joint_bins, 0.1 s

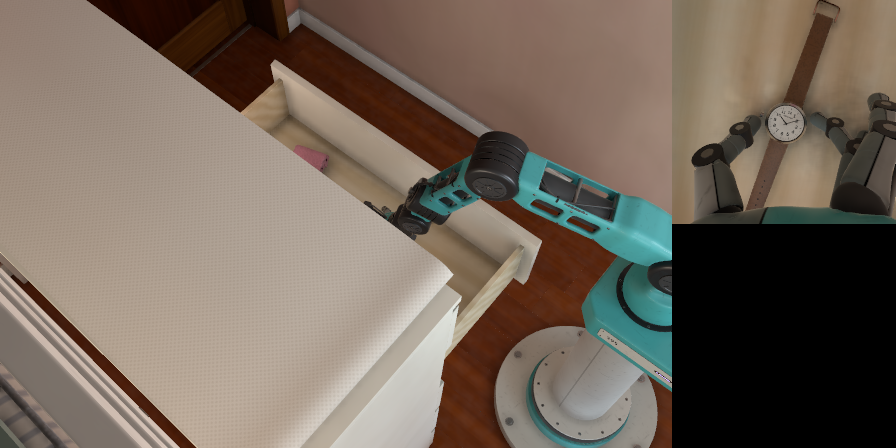R joints 70 66 92 2 -5 94, 220 -584 15, 12 -44 -89, -96 -27 0, 45, tips 0 -29 121, 19 75 116, 0 31 123, -19 76 117. Camera 843 -9 1663, -31 -36 -88, -67 74 -7

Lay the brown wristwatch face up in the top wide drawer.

128 123 131 129 130 130 123 128 125 128 128 131 126 128 130 128 128 129 127
